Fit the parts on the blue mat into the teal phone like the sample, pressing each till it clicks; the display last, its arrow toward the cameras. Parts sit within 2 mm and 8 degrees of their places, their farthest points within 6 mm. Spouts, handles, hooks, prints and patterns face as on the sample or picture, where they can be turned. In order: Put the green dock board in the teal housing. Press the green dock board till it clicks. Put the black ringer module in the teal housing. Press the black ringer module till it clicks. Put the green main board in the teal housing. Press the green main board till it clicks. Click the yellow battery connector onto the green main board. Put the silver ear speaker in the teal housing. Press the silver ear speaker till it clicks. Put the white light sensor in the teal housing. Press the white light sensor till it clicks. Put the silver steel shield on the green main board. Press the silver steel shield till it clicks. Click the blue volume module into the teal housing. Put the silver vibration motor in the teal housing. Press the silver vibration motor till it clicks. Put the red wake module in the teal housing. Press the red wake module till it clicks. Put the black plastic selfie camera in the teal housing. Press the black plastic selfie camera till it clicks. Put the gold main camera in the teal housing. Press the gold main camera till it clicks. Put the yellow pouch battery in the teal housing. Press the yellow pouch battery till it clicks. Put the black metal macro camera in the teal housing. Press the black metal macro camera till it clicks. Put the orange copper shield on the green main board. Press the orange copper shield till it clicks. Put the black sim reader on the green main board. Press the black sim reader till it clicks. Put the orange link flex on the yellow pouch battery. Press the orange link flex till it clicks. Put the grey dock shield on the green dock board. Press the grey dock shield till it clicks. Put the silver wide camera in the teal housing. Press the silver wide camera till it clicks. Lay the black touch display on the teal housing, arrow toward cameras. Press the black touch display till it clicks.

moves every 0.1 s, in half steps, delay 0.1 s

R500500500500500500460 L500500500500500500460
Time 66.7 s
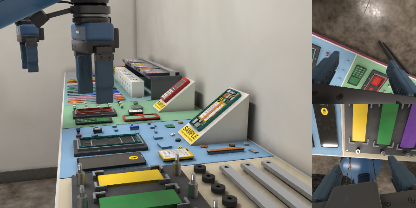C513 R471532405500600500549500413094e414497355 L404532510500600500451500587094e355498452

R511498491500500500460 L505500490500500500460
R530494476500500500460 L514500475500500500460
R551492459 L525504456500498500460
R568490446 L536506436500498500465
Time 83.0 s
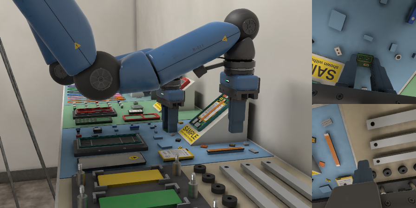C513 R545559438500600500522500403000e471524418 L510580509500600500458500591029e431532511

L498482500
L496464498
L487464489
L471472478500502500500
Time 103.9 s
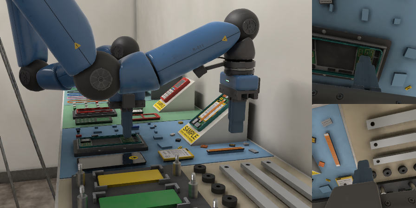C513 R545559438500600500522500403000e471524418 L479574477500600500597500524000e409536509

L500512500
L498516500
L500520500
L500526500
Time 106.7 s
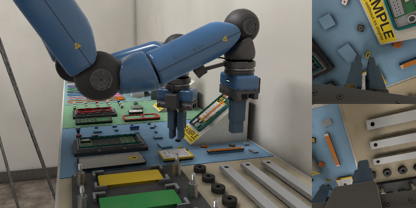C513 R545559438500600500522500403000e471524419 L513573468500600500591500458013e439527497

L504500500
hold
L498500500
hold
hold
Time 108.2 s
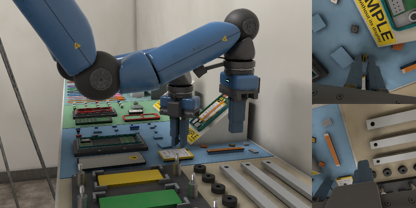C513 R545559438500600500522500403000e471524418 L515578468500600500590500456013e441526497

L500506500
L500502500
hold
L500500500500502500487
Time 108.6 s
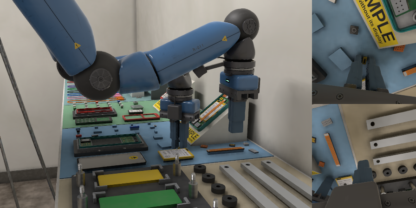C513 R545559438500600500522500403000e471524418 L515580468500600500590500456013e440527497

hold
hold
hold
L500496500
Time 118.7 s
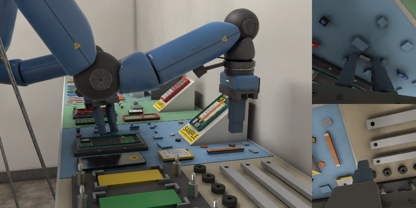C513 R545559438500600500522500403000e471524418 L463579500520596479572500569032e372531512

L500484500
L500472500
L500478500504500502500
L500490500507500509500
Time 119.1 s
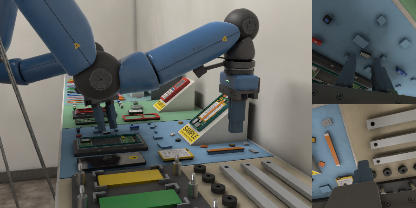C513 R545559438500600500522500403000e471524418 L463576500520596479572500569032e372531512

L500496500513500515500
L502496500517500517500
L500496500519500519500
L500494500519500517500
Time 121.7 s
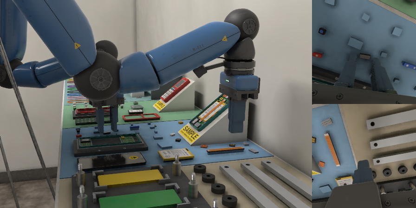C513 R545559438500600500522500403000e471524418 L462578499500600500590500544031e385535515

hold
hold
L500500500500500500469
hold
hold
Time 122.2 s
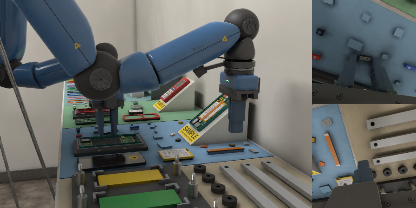C513 R545559438500600500522500403000e471524418 L462580499500600500590500544031e385535515

hold
L500496498
L500482498
L500472500500504500500
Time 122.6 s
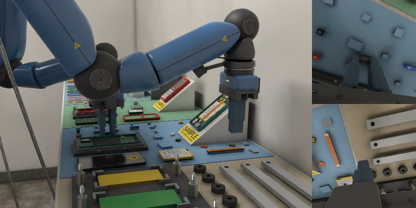C513 R545559438500600500522500403000e471524418 L462579499500600500590500544021e385535515

L500480500500524500500
L500492500500546500500
L500498500500564500500
L500500500500576500500
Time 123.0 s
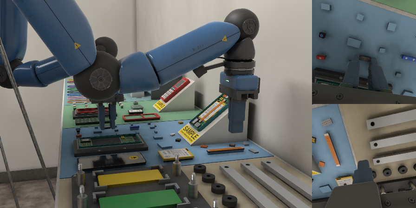C513 R545559438500600500522500403000e471524418 L462575499500600500596500527021e386535515

L500500500500580500500
L500500500500580500500
L498500500500580500500
L500498500500576498500
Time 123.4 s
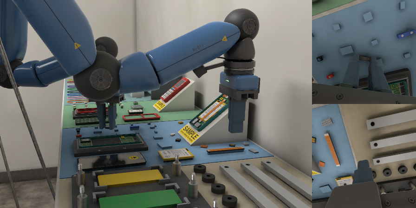C513 R545559438500600500522500403000e471524418 L462575499500600500595500469021e386535515

L507488492500554498500
L515480483500530500500
L526482472500526500500
L534490464500530500500
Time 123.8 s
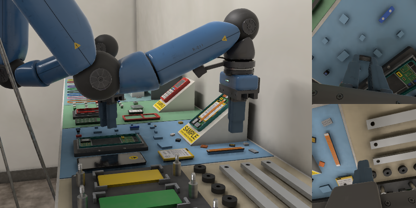C513 R544559438500600500522500403000e471524418 L464573498500600500575500433021e389535515

L539496460500534502500
L541498459500536500500
L541498457500538500500
L541500457498538500500
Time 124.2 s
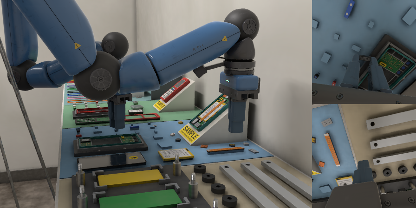C513 R545559438500600500522500403000e471524418 L472572489500600500555500417021e399536513

L539500458498536500500
L534502464500532500500
L526504472500524498500
L517504481500514498500
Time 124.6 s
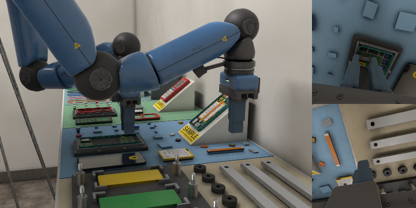C513 R545559438500600500522500403000e471524419 L480572480499600500531501405021e410536509

L507502492500506500500
hold
hold
L500500500
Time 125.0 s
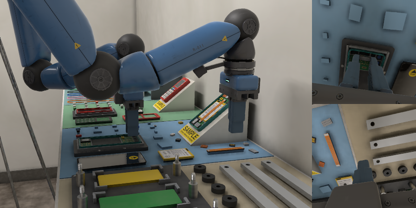C513 R545559438500600500522500403000e471524418 L482573477500600500524500403021e412536508

hold
L500504500
L500508502
L500508502
L500508500
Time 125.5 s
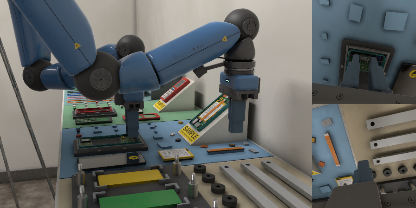C513 R545559438500600500522500403000e471524418 L483574478500600500524500403021e412536508

L500508500
L500506500500502500510
L500502500500502500506
hold
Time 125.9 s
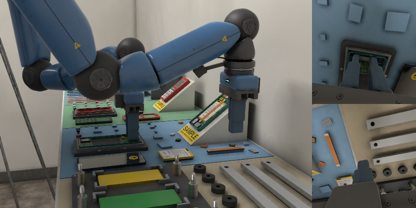C513 R545559438500600500522500403000e471524418 L483576478500600500524500403021e411536508

hold
hold
L500496500
L500492500500500500473
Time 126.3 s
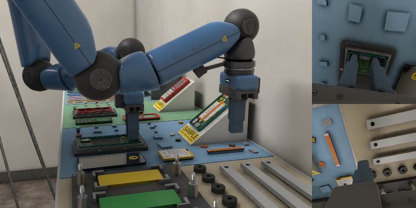C513 R545559438500600500522500403000e471524418 L483576478500600500524500403027e411536508

L498494500
hold
hold
L500502500
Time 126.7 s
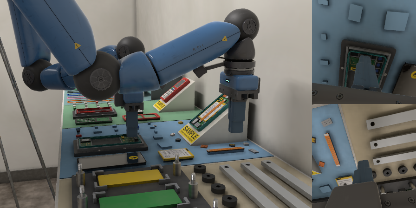C513 R545559438500600500522500403000e471524418 L482575478500600500524500403000e411536508

L500504500
L500506500
L498512500
L498516500
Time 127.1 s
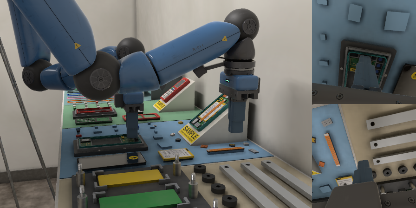C513 R545559438500600500522500403000e471524418 L483575478500600500524500403000e411536508

L498518500
L498522500
L498524500
hold
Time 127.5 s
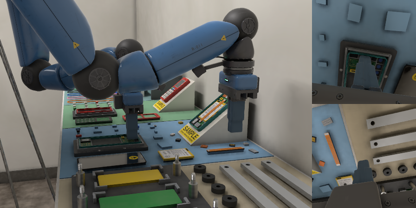C513 R544559438500600500522500403000e471524419 L483576478501600500524500403000e411536508

hold
L498512500
L498500500
L498488500
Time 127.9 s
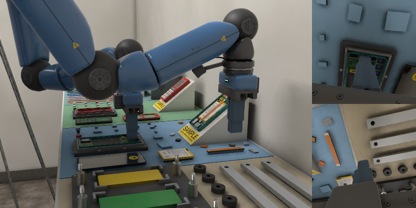C513 R544559438500600500522500403000e471524419 L483576478501600501524500403000e411536508

L500480502498498500521
L510478507498492500500
L519484513500486500500
L533490520500478500500
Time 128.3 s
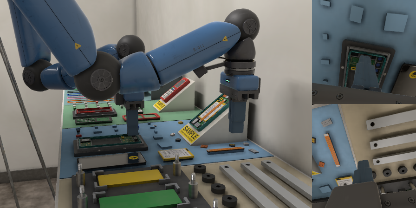C513 R545559438500600500522500403000e471524418 L483573478500600500526500403000e412536508

L544498527500470500500
L552500532500466500500
L556500534500464500500
L556498536500462500500
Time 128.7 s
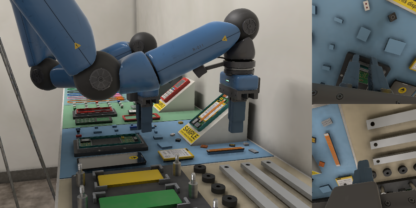C513 R545559438500600500522500403000e471524418 L492572484500600500546500411021e419535507

L554500536500464500500
L550502533502466500500
L544504529502470500500
L535506520500478498500
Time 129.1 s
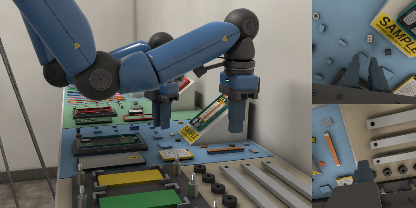C513 R545559438500600500522500403000e471524418 L504572491499600500568500427021e429532506

L523506514500484498500
L510502507
L502500502500498500500
hold
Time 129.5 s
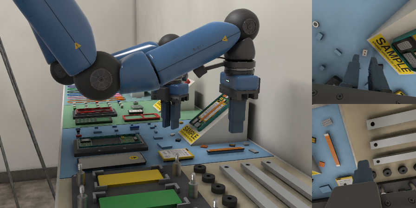C513 R545559438500600500522500403000e471524418 L510573494500600500577500436021e433531507

hold
L500512500
L500526500
L500526500
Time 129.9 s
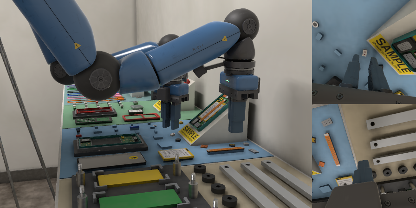C513 R545559438500600500522500403000e471524418 L510574494500600500577500436021e433531507

L500518500
L500510500
L500506500
L500504500
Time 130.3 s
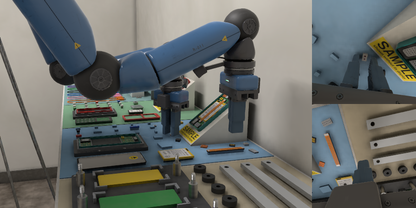C513 R545559438500600500522500403000e471524418 L510579494500600500577500436021e432531507

hold
hold
L500498500500500500479
hold
hold
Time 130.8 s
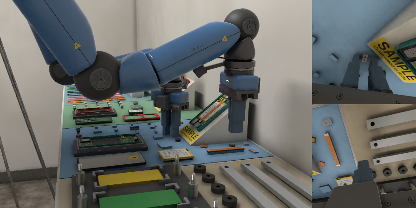C513 R545559438500600500522500403000e471524418 L510579494500600500577500436021e432531507

hold
hold
hold
L498496500
L498484500
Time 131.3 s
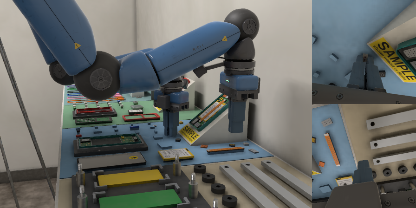C513 R545559438500600500522500403000e471524418 L510579494500600500577500436008e432531507

L498472500500498500500
L494470496500492500500
L486474493500486500500
L477482488500478500500
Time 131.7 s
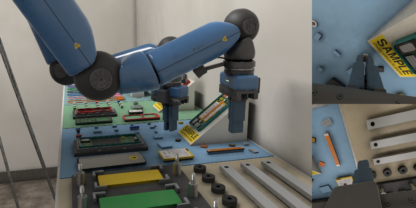C513 R545559438500600500522500403000e471524418 L510575494500600500579500438008e432531507

L471490484500470500500
L465496482500466500500
L463498480500464500500
L463500480500462502500
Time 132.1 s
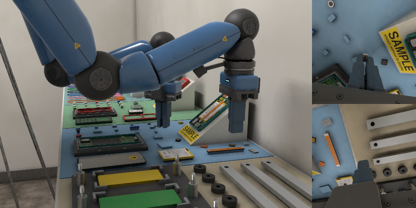C513 R545559438500600500522500403000e471524418 L504572491501600500590499456008e427533507

L463500482500462502500
L463500482500462500500
L463500480500462500500
L463500480500462500500
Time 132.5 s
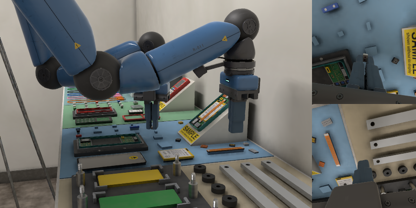C513 R545559438500600500522500403000e471524418 L495572487500600500599500483008e421534507

L465500480500464500500
L467500482498466500500
L469502486498470502500
L477504488500476502500
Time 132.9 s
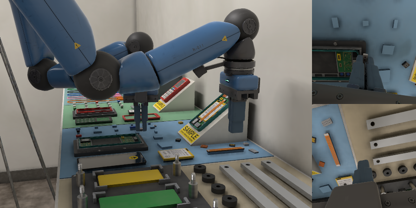C513 R545559438500600500522500403000e471524418 L488572483500600500599500511008e415535507

L485506491500484500500
hold
L498500500500498500500
L500500500
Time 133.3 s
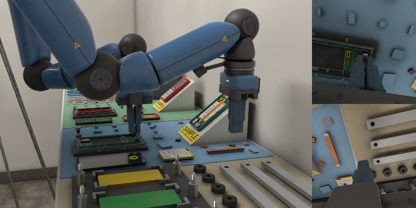C513 R545559438500600500522500403000e471524418 L484573481500600500597500524008e412536508

hold
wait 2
L500502500
L500504502
L500506502
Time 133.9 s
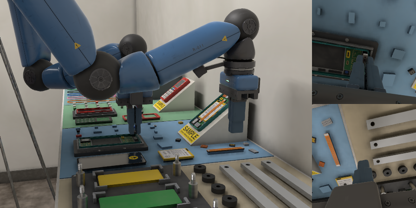C513 R545559438500600500522500403000e471524418 L484573481500600500597500524008e412536508

L500506502
L500504500
L498504500500500500510
L498502500500500500506
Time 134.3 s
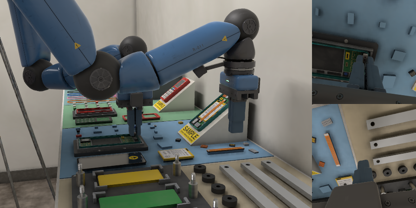C513 R545559438500600500522500403000e471524418 L484574481500600500597500524008e412536508

hold
L500500500
hold
hold
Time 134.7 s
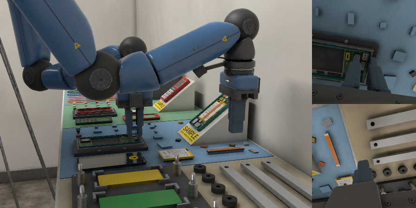C513 R545559438500600500522500403000e471524418 L484575481500600500597500524014e411536508

hold
L500496500
L498496500500500500486
L494498500
L488500499
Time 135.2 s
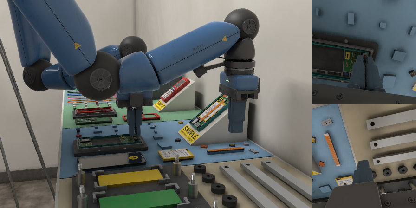C513 R545559438500600500522500403000e471524418 L484574481500600500597500524000e411536508

L490500499
hold
L500502500
L500506500
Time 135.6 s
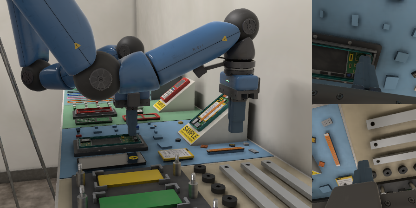C513 R545559438500600500522500403000e471524418 L482574481500600500597500524000e410536509

L500512500
L500516500
L500516500
L500520500
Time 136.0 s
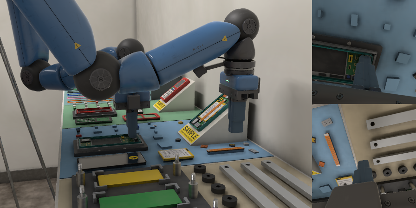C513 R545559438500600500522500403000e471524418 L482576481500600500597500524000e410536509

hold
L500522500
hold
hold
L500508500
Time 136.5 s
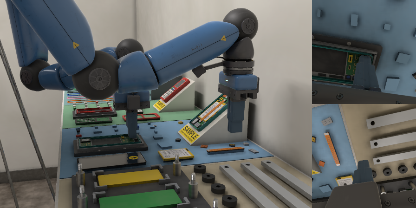C513 R544559438500600500522500403000e471524419 L482576481501600500597499524000e410536509

L500496500
L500488500
L502480502498500500528
L509478511500498500500
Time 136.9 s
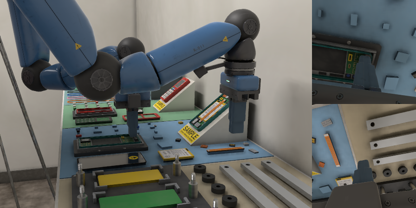C513 R545560438500600500522500403000e471524418 L483575481500600500597500524000e410536509

L524482524500494500500
L544492539500490500500
L559498550500488500500
L566500557500486500500
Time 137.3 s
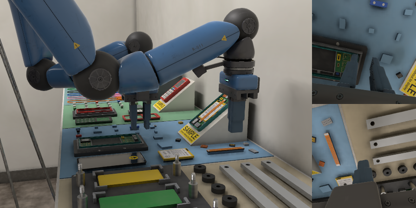C513 R544559438500600500522500403000e471524418 L490572487500600500596500529028e414535508

L570500561500486500500
L570500563502486500500
L570498563502484498500
L570498563500484498500
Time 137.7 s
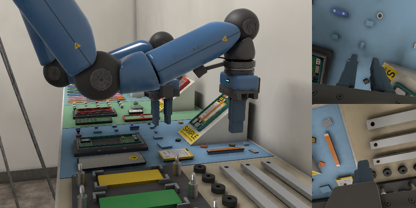C513 R545559438500600500522500403000e471524418 L505572501499600500592501539028e427533509

L568500563500486500500
L564502558500488500500
L559504550502488498500
L544506537502490498500
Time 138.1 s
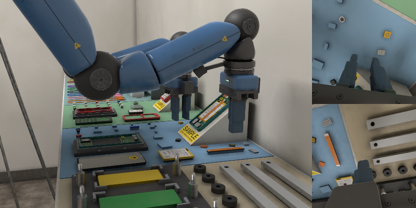C513 R545559438500600500522500403000e471524418 L520572514499600499587501549028e440528512

L528506526500494498500
L513502513
hold
hold
